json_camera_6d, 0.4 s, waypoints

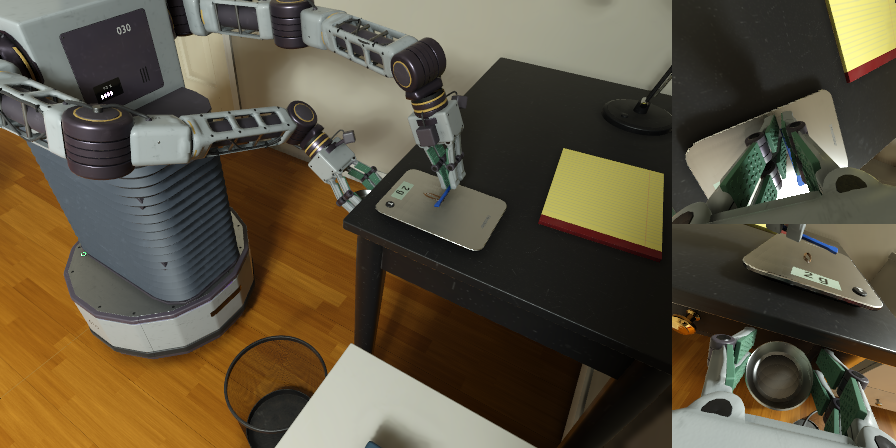R 72 -59 1000, 70 72 5, -54 57 -62, 77. L 234 -98 897, 38 80 47, 74 4 -67, 7. Camera 1335, 1 -74 -67
{"right": {"position": [0.072, -0.059, 1.000], "rotation": [0.470, -0.404, -0.785, -0.543, 0.570, -0.617], "gripper": 0.077}, "left": {"position": [0.234, -0.098, 0.897], "rotation": [0.556, -0.604, 0.571, 0.737, 0.042, -0.674], "gripper": 0.007}}

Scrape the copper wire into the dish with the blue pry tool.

{"right": {"position": [0.072, -0.059, 1.000], "rotation": [0.469, -0.404, -0.785, -0.542, 0.570, -0.617], "gripper": 0.068}, "left": {"position": [0.238, -0.093, 0.897], "rotation": [0.555, -0.607, 0.568, 0.734, 0.037, -0.678], "gripper": 0.008}}
